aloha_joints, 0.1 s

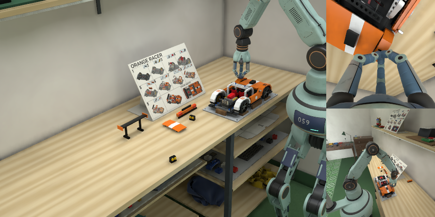R joints 97 33 116 16 32 -19, -78 -446 98, -1 -1 -100, -1 -100 1, 0, tips 0 -5 145, 6 3 145, -4 3 145. Torso joints 261. Base. Camera 1649 601 928, -65 -61 -45, -67 74 -5
[1.684, 0.580, 2.018, 0.273, 0.566, -0.333, 0.00, 0.000, -0.005, 0.145, 0.006, 0.003, 0.145, -0.004, 0.003, 0.145, 0.261, 0.000, 0.000, 0.000]

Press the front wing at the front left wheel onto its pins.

[1.686, 0.578, 2.016, 0.270, 0.576, -0.331, 0.37, 0.000, 0.026, 0.121, -0.031, -0.018, 0.106, 0.033, -0.019, 0.105, 0.260, 0.000, 0.000, 0.000]
